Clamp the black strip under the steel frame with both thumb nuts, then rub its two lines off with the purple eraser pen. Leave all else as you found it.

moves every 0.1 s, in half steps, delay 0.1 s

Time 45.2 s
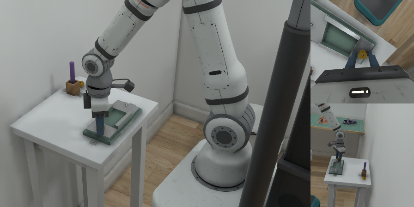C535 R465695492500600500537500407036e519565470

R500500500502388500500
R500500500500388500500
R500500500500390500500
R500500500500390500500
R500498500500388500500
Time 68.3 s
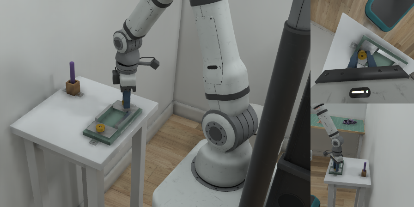C535 R483695525500600500494500400026e525566483

R500500500500612500500
R500500500500612500500
R500500500500612500500
R500500500500612500500
R500500500500612500500
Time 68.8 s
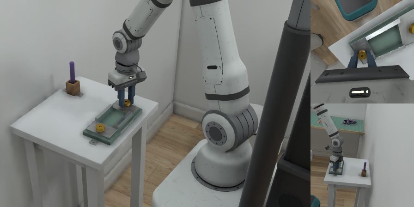C535 R483695525500600500411500455026e525566483

R500500500500610500500
R500500500500610500500
R500500500500612500500
R502500500500612500500
R502500500500612502500
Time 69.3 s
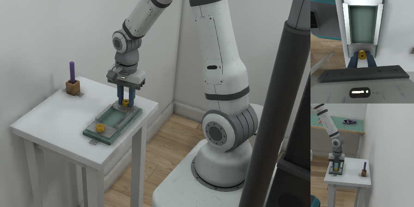C535 R483695525500600500416500555026e525566483

R502500500500612500500
R502500500500612500500
R500500500500612500500
R500500500500612500500
R500500500500612500500
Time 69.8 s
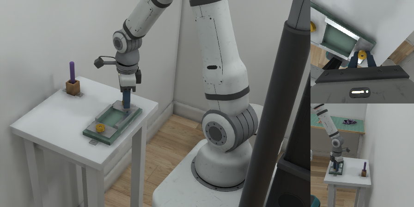C535 R483695525500600500506500600025e525566483

R500500500500604500511
R500500500500564500500
R500500500500522500500
R500500500500504500500
hold
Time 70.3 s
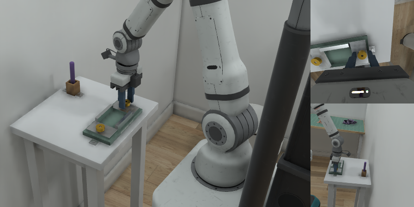C535 R483695525500600500553500585036e525566483

hold
R500498500500452500500
R500498500500406500500
R500500500500390500500
R500500500500390500500
R500500500500388500500
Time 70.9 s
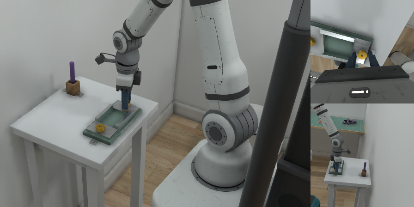C535 R483695525500600500491500600036e525566483

R500500500500388500500
R500500500500388500500
R500500500500388500500
R500500500500390500500
R500500500500390500500
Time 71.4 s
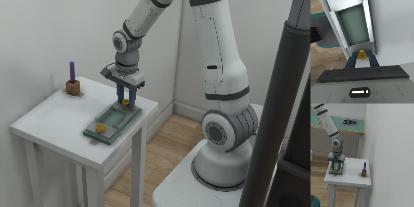C535 R483695525500600500409500541036e525566483

R500500500500388500500
R502498500500388500500
R502498500500388500500
R500500500500388500500
R500500500500390500500
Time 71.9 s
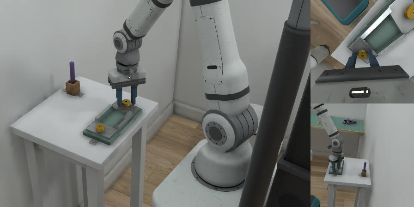C535 R483695525500600500419500442036e525566483

R500500500500390500500
R500500500500388500500
R500500500500388500500
R500500500502388500500
R500500500502388500500
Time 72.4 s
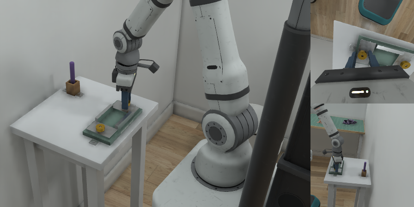C535 R483695525500600500509500400036e525566483

R500500500500388500500
R500500500500390500500
R500498500500390500500
R500498498500388500500
R500500500500388500500
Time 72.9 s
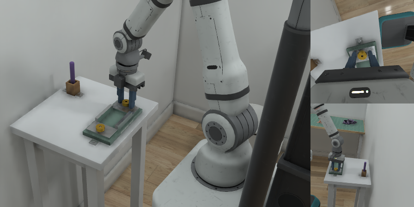C535 R483695525500600500591500458036e525566483

R500500500500390500500
R500500500502392500500
R500500500502400500464
R500500500500436500500
R500500500500480500500
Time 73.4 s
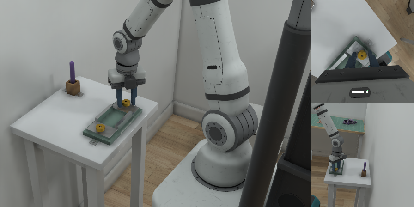C535 R483695525500600501586500551036e525566483

R500500500500540500500
R500500500500588500500
R500500500500608500500
R500500500500612500500
R500500500500612500500
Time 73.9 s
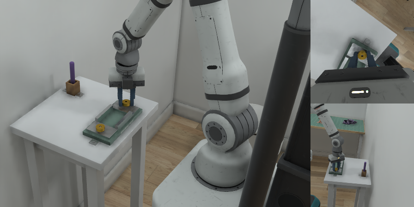C535 R483695525500600500600500494026e525566483

R500500500500612500500
R500500500500612500500
R500500500500610502500
R500500500500610502500
R500500500500612500500
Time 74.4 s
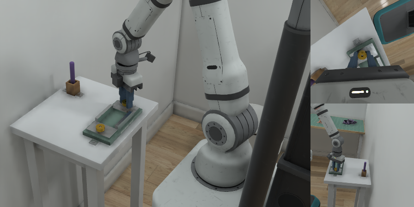C535 R483695525500600500545500411026e525566483

R500500500500612500500
R500500500500612500500
R500500500500612500500
R500500500500612500500
R500500500500612500500
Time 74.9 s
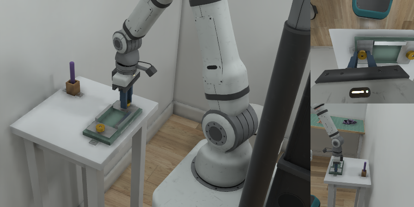C535 R483695525500600500445500417026e525566483

R500500500500612500500
R500500500500610500500
R500500500500610500500
R500500500500612500500
R500500500500612500500
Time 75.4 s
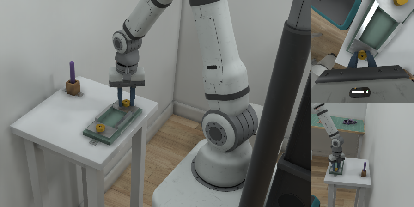C535 R483695525500600500400500505026e525566483

R500500500500612500500
R500500500500612500500
R500500500500612500500
R502500500500612500500
R502500500500612500500
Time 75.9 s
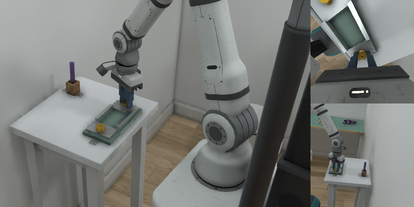C535 R483695525500600500455500589026e525566483

R502500500500612500500
R502500500500610500500
R502500500500604500510
R502500500500566500500
hold
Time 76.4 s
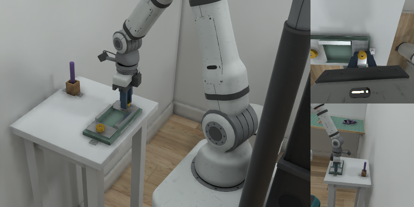C535 R483695525500600500550500587026e525566483

hold
hold
R500498500500500500500
hold
hold
hold
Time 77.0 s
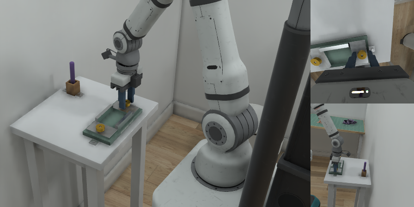C535 R483695525500600500553500585036e525566483

R500500500500454500500
R500500500500406500500
R500500500500390500500
R500500500500390500500
R500500500500388500500
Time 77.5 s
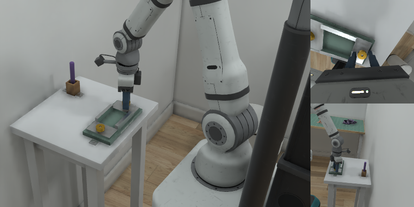C535 R483695525500600500481500598036e525566483

R500500500500388500500
R500500500500388500500
R500500500500388500500
R500500500500390500500
R500498500500390500500
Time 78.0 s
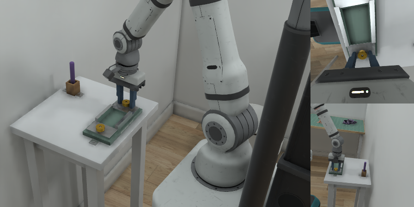C535 R483695525500600500405500532036e525566483

R500498500500388500500
R500500500500388500500
R500500500500388500500
R500500500500388500500
R500500500500390500500
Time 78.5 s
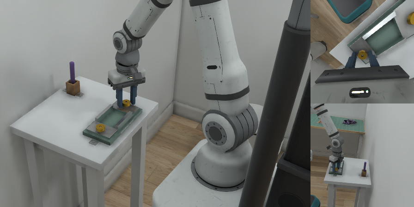C535 R483695525500600500425500434036e525566483

R500500500500390500500
R500500500500388500500
R500500500500388500500
R500500500502388500500
R502498500502388500500
